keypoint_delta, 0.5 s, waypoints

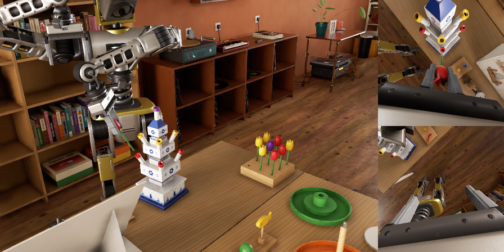R -420 269 1214, 0 100 0, -94 0 -33, 110. L -252 468 1068, 34 94 8, -10 12 -99, 25. Base. Camera 1505, -1 40 92, 100 3 0

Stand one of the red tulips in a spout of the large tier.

R501500500 L508514500503497525497503475 B500500500
